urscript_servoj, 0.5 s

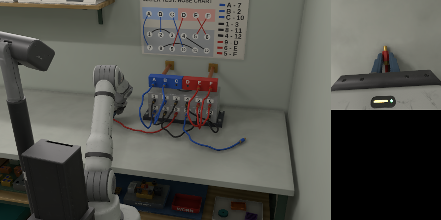R joints -16 38 87 40 41 -80, 683 274 865, 20 49 -85, 93 -37 0, 16. Torso joints 377. Base. Camera -847 -581 1739, 85 30 -44, 33 -94 -1
servoj([-0.2754, 0.6700, 1.5151, 0.6953, 0.7203, -1.3986])
rq_move(218)
set_torso([0.377])
set_base([0.000, 0.000, 0.0000])

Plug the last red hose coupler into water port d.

servoj([-0.2741, 0.6314, 1.5168, 0.6681, 0.7483, -1.3445])
rq_move(255)
